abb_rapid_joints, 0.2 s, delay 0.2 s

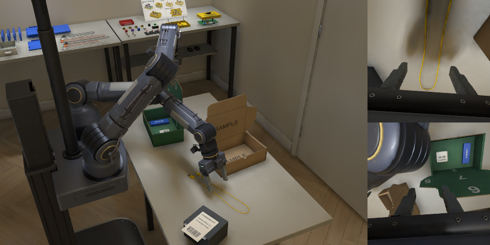R joints -16 48 48 70 -44 94 71, 447 60 350, 0 0 -100, 16 99 0, 49. L joints -30 96 48 43 -69 57 -1, 480 -328 54, 11 -32 -94, 95 32 0, 80. Torso joints 563. Base. Camera -86 -1297 1085, 33 77 -55, 91 -41 -2
T_ROB_R: MoveAbsJ [-15.8,47.7,48.0,69.9,-43.9,94.3,71.4], vmax, fine, tool0;
T_ROB_R: g_MoveTo 48.9;
T_ROB_L: MoveAbsJ [-30.3,96.3,48.1,43.0,-68.7,56.7,-1.2], vmax, fine, tool0;
T_ROB_L: g_MoveTo 79.7;
Set_torso [563.3];
Set_base [0.0,0.0,0.0];

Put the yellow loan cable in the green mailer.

T_ROB_L: MoveAbsJ [-30.2,100.5,46.9,39.2,-68.5,53.8,-3.0], vmax, fine, tool0;
T_ROB_L: g_MoveTo 57.7;
Set_base [0.0,0.1,0.0];
